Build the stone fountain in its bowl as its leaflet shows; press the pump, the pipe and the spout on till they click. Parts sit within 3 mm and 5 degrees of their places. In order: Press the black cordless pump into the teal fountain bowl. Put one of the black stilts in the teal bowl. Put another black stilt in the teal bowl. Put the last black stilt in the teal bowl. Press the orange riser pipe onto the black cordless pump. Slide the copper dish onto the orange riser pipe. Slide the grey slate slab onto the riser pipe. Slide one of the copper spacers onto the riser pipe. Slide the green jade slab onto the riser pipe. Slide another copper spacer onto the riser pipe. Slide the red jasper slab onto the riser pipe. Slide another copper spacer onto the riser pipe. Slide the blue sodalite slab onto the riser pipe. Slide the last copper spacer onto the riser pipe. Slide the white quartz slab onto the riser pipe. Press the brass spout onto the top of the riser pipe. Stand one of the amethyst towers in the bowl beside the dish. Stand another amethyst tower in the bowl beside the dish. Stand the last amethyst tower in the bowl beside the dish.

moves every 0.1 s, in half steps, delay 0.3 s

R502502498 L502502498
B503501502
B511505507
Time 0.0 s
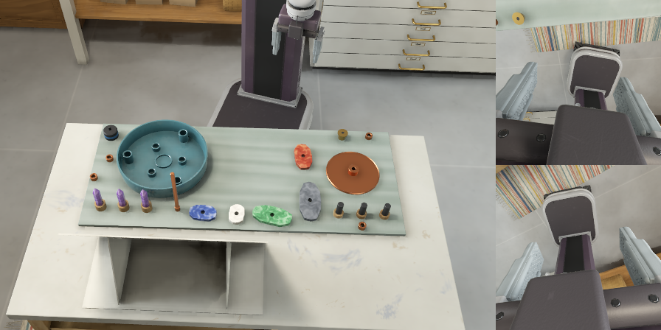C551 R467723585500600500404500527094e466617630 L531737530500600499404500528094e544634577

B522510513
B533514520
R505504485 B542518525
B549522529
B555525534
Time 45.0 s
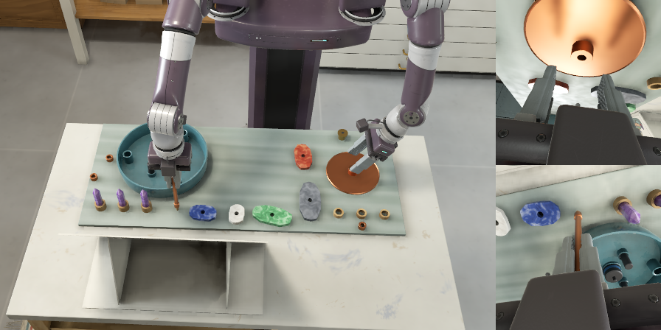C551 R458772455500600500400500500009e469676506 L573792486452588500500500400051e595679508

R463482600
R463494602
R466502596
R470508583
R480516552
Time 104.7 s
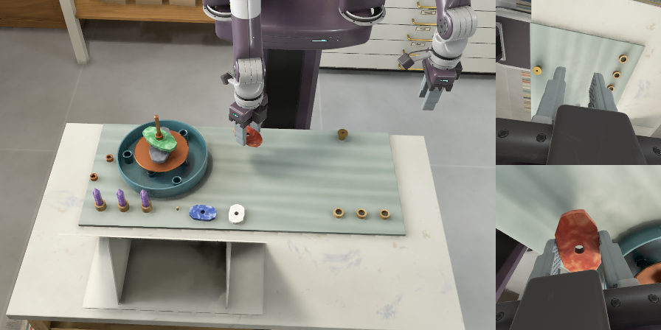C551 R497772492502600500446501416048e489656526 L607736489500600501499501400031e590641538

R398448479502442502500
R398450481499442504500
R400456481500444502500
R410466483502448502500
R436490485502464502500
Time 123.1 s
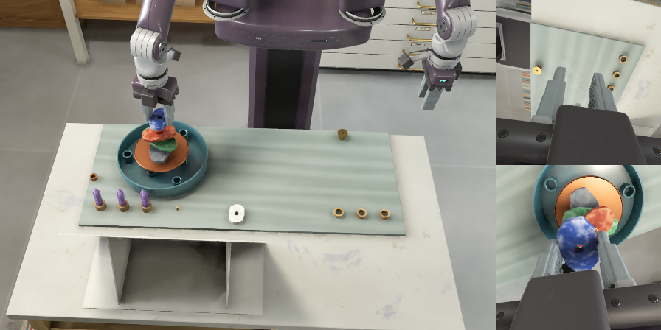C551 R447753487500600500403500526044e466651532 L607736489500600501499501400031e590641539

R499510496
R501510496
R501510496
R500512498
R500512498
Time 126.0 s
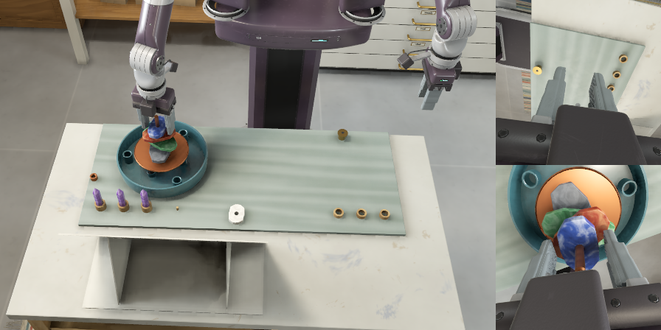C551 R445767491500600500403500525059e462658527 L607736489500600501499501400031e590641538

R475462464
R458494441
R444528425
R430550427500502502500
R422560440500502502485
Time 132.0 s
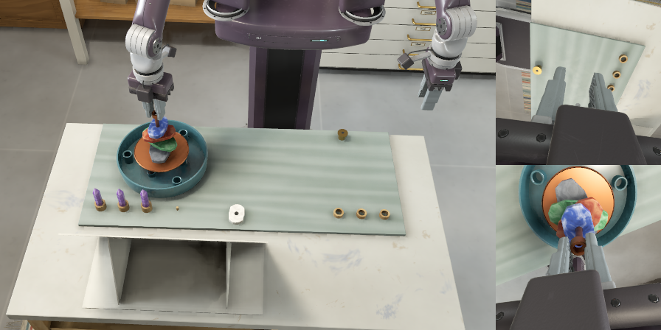C551 R445755491500600500404500527019e465652533 L607736489500600501499501400031e590641538

hold
hold
hold
R500518498
R500534498
R500536498498500502500
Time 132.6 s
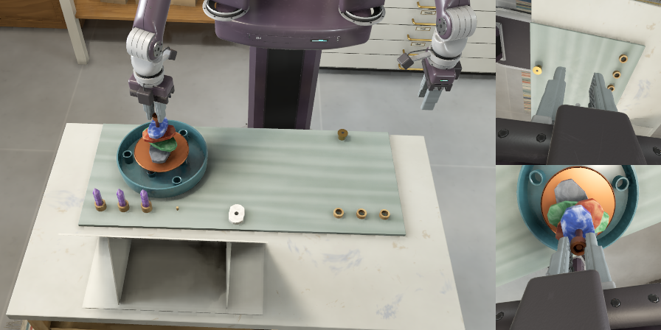C551 R445757491500600500404500527019e465652532 L607736489500600501499501400031e590641538

R500528498
R500518498500500500500
R500510498502500500514
R500504498500500500512
hold
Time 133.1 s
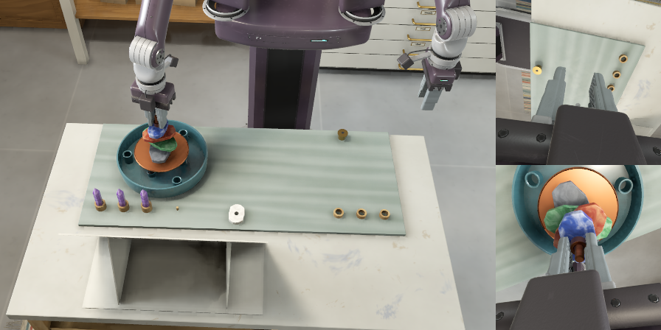C551 R445764491500600499404500527019e463656529 L607736489500600501499501400031e590641539

hold
R499500496
R499482496
R501466496
R504464488
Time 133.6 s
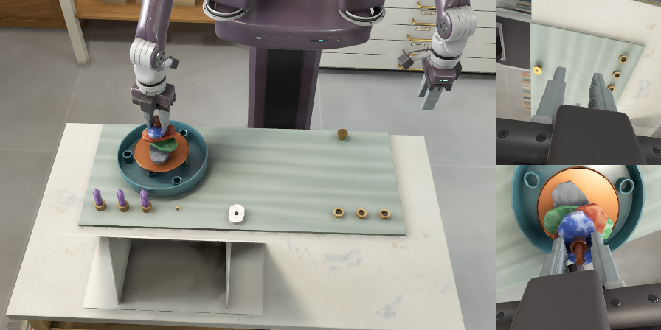C551 R445764491500600499404500527031e463656529 L607736489500600501499501400031e590641538

R510472473502498500500
R522502443502496500500
R535530414500494500533
R549546400500494498500
R555548401500492500500
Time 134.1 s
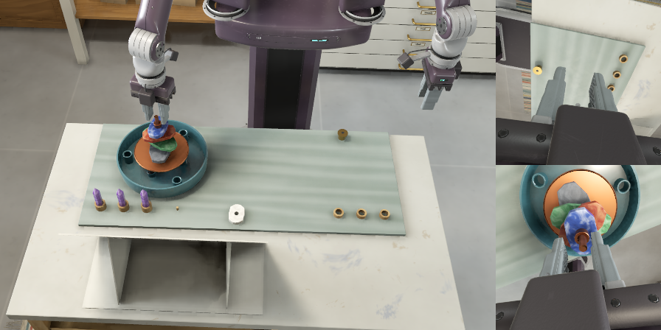C551 R447756488499600500403499526032e466654529 L607736490500600501499501400031e590641538

R564550408498492500500
R575550416496492499500
R585550429496492499500
R593552441498492498500
R602554454498492498500
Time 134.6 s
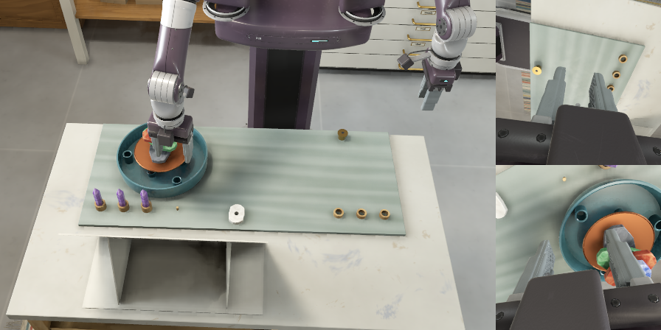C551 R462768463499600501402499520064e473671511 L607736489500600501499501400031e590641539

R602558466498492500500
R591570475498494500500
R576582481498494498500
R546574486
R518556490
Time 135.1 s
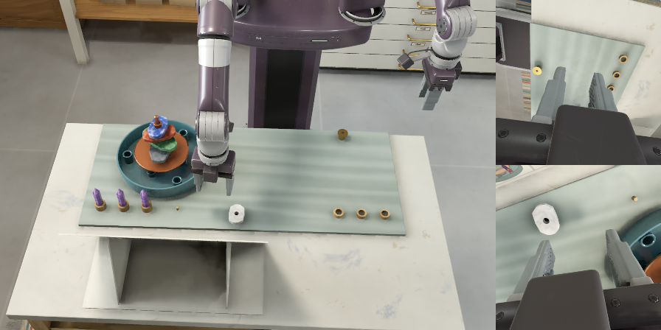C551 R488782451499600500401499512064e488687502 L607736489500600501499501400031e590640539

R505532493
R501514494
hold
hold
hold
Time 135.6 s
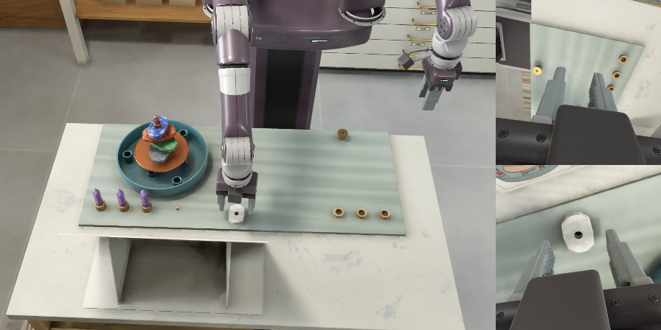C551 R497796450500600500401500510064e491696500 L607736489500600501499501400031e590640539

hold
hold
R499506494
hold
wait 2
R499516496500498500500
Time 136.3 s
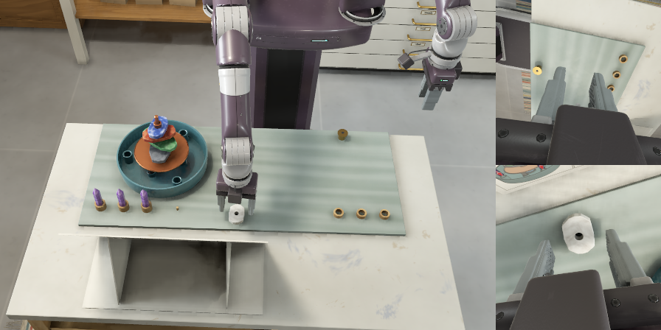C551 R497796450500600500401500510064e491697499 L607736489500600501499501400031e590641539

R499530496500494500500
R499536496
R499532496
R499522496
R501512494500500500460
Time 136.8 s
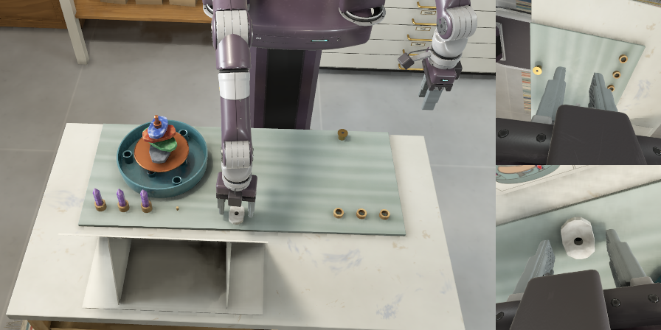C551 R497801450500600500400500508064e491700499 L607736489500600501499501400031e590641539

R501508496500500500460
R501504496500500500460
R499504496500500500490
R499502496500502500490
R494484499500506500490
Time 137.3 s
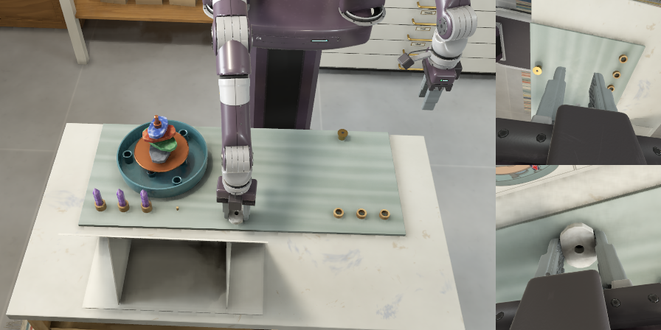C551 R497804450500600500400500508040e491702499 L607736489500600501499501400031e590641539

R489464505500514500500
R472448524502538500500
R453440544502564500500
R444436551502574500500
R444438553502576498500
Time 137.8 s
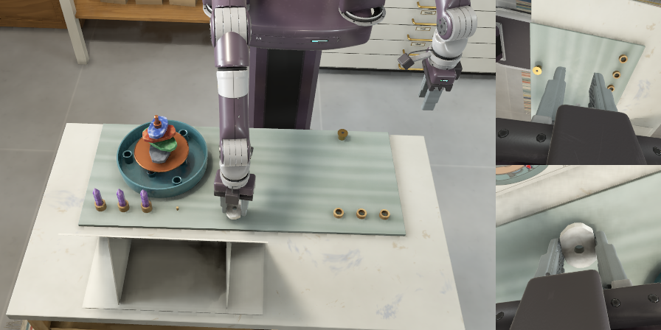C551 R493796453500600499403500523040e489693501 L607736489500600501499501400031e590641539

R444438553502576498500
R444438551504576501500
R444436553504576501500
R444436553502578500500
R444436553502578500500
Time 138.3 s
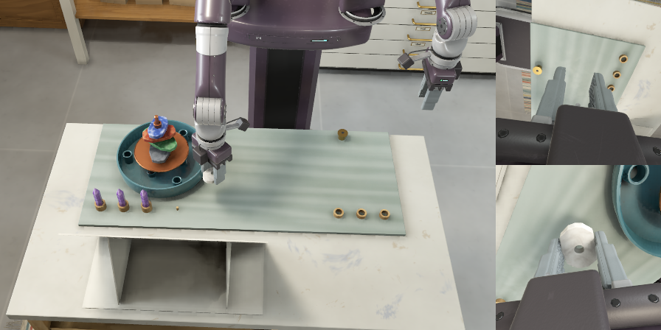C551 R478777467500600499442501581040e480671511 L607736489500600501499501400031e590641539

R444438553504576501500
R444438553502576500500
R444438553502578500500
R444442553502578500500
R446450551502576500500
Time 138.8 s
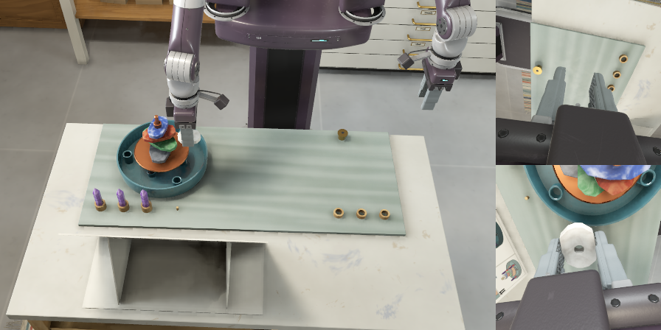C551 R463759483500600499512501599040e473654527 L607736489500600501499501400031e590641539

R451470545502568500500
R458494540504558501500
R470518524504540501500
R484532510502520500500
R494526501
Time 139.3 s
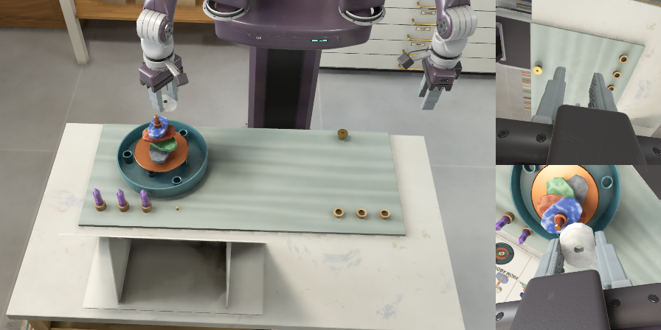C551 R449748497501600500571500571040e469646540 L607736490500600501499501400031e590641538

R498510498500502502500
hold
hold
hold
hold
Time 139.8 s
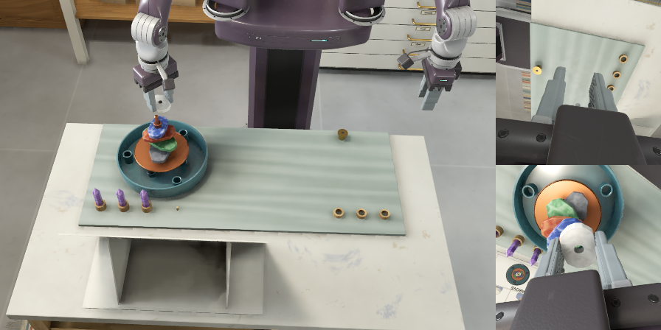C551 R447753498500600500577500564040e467647539 L607736489500600501499501400031e590641538

R495504481
R490506468
R489506464500502498500
R489506466
R493508479
R497508492
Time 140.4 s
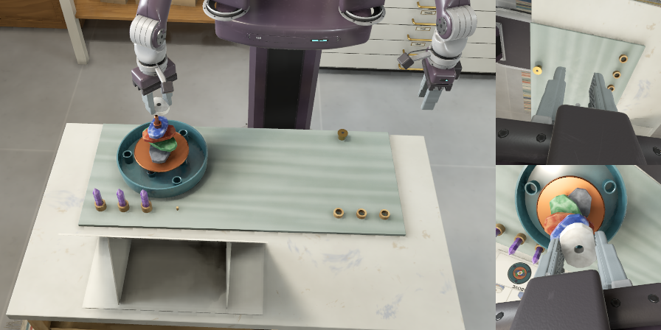C551 R446753494500600501577499564040e466650535 L607736489500600501499501400031e590641538

R500508498
R500510498
R501510496
R501512496
R501512496
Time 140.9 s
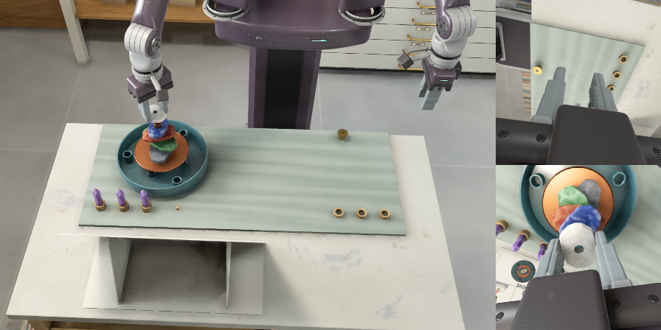C551 R445755491501600500578499563040e465651533 L607736490500600501499501400031e590641539

R499512496
hold
hold
hold
hold
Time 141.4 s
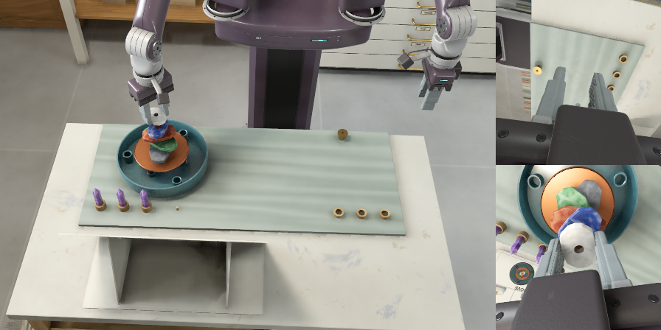C551 R445757491501600500578499563040e464653532 L607736489500600501499501400031e590641538

hold
R500502498
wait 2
R500510498500500502500
R500518498
R501520496
R501518496
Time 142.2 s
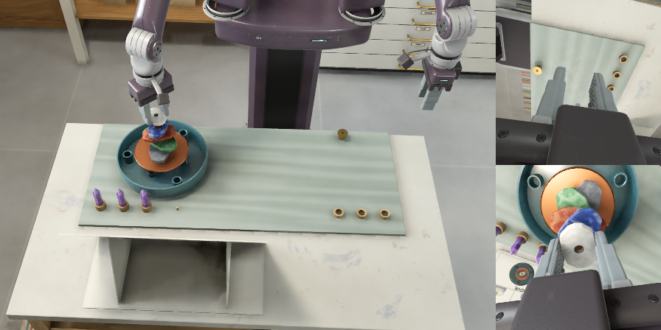C551 R445758491500600500578500563040e464653532 L607736489500600501499501400031e590641538

R500514498
R500508498500500500516
hold
hold
hold
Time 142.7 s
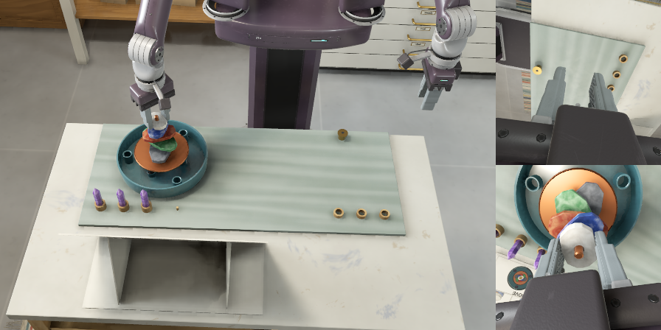C551 R445761491500600500578500563051e464654530 L607736489500600501499501400031e590641538

R499500496
R499484496
R503464496
R522444501500494500500
R544438506500486500500
R573462513500476500500
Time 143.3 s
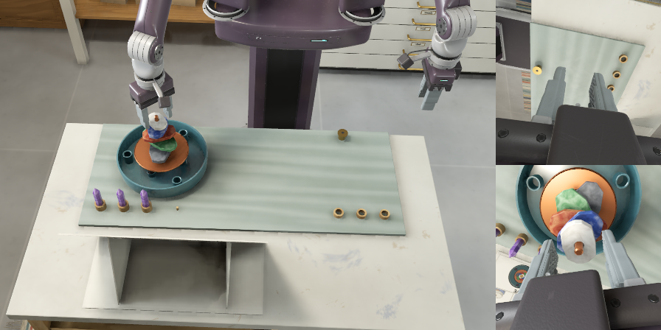C551 R445757491500600500578500563056e465652532 L607736489500600501499501400031e590641538

R598496518502470498500
R608522520502466498500
R607538517500466498503
R607544517500466498500
R606546519502466498495
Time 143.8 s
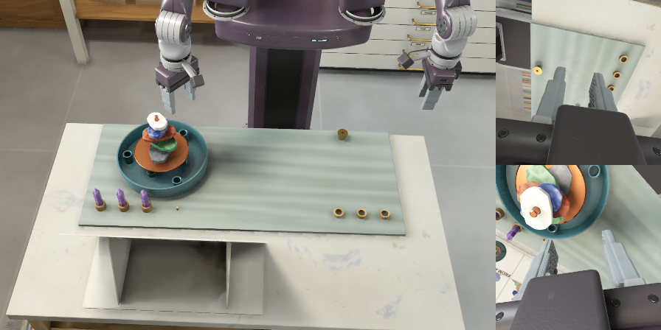C551 R466750496499600499561501579056e477645540 L607736490500600501499501400031e590641538

R606548521501466496500
R606548521501466496500
R606546521500466498500
R606546519501466496500
R606548519501466496500
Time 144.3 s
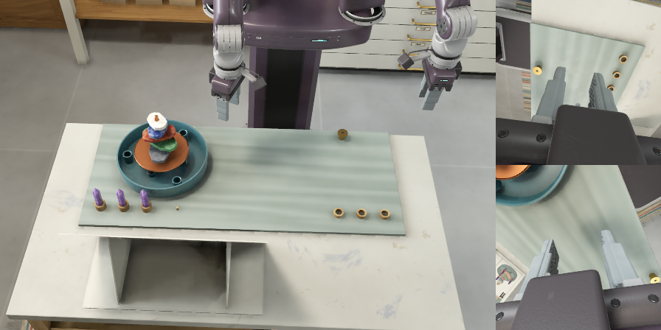C551 R495762502499600500532501595054e490648537 L607736489500600501499501400031e590641538

R606548519501466496500
R606548519501466496500
R606546521501466496500
R606546521501468496500
R606548519501468496500
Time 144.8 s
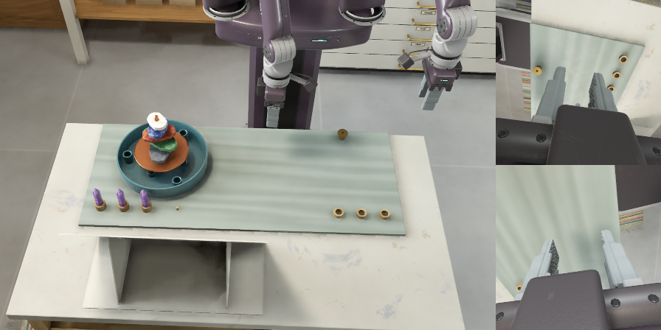C551 R524774509499600499500501600054e508657534 L607736489500600501499501400031e590641538

R604548519500466498500
R604548521500466498500
R604546521501466496500
R598544518501468496500
R577536515501476496500
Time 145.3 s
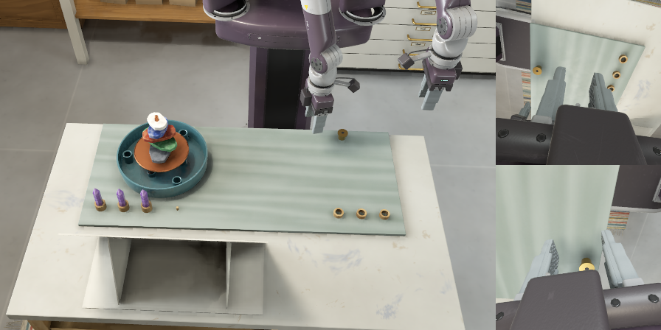C551 R553786515498600499469500595054e529669535 L607736489500600501499501400031e590641538

R549524509500484498500
R524514503500492498500
R508506499
R500504498
hold
